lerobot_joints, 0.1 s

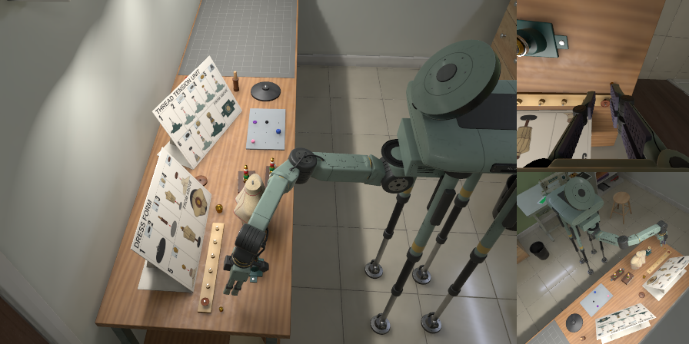R joints -6 106 -89 66 -89 87 -111, 769 426 103, 27 10 -96, -8 99 8, 24. Torso joints 568. Base. Camera 614 1053 1360, 6 -66 -75, -100 -7 -2
{"j1.pos": -6.0, "j2.pos": 105.7, "j3.pos": -88.8, "j4.pos": 66.0, "j5.pos": -89.2, "j6.pos": 87.3, "j7.pos": -111.2, "grip.pos": 20, "t1.pos": 568.1, "forward.pos": 0.0, "left.pos": 0.0, "turn_left.pos": 0.0}

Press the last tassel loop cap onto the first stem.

{"j1.pos": -16.1, "j2.pos": 103.0, "j3.pos": -92.3, "j4.pos": 48.8, "j5.pos": -89.7, "j6.pos": 89.3, "j7.pos": -118.7, "grip.pos": 20, "t1.pos": 568.1, "forward.pos": 0.1, "left.pos": 0.1, "turn_left.pos": 0.0}
